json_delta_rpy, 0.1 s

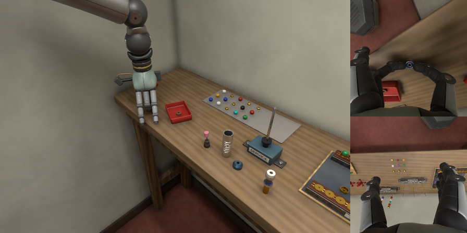R 476 -466 256, 0 0 -100, 0 100 0, 126, tips 0 -75 145, 23 74 147, 0 74 147, -23 74 147. L 554 429 2, -2 -2 -100, 61 79 -3, 13, tips 0 18 129, 23 -86 141, 0 -12 130, -23 -96 135. Base. Camera 220 -122 442, 50 61 -61, 74 -67 -7

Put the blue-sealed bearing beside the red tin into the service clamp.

{"left": {"position": {"x": -0.1, "y": -0.1, "z": 2.3}, "grip": 0.00, "thumb": {"thumb_x": 0.0, "thumb_y": -0.9, "thumb_z": -0.1}, "index": {"index_x": 0.0, "index_y": -1.1, "index_z": -0.4}, "ring": {"ring_x": 0.0, "ring_y": -1.1, "ring_z": -1.1}}}
